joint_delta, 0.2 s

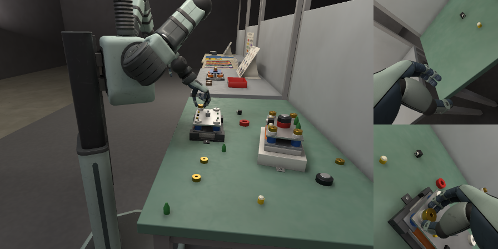R joints 131 -17 69 123 77 -2 67, 360 11 943, 0 0 -100, 92 -39 0, 23, tips 12 21 104, 20 56 105, 5 57 106, -8 36 47. L joints 163 15 -54 127 -43 -14 -58, 374 390 1015, 0 -1 -100, -94 34 -1, 37, tips 12 -15 105, 20 -64 105, 5 -64 105, -8 -34 55. Torso joints 723. Base. Camera -75 -910 1248, 35 86 -37, 93 -37 1

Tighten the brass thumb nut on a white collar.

R516573470590405655304506t500496500i500505500m500504500r500499501 L499500501501500501500500t500500500i500500500m500500500r500500499 B500500500
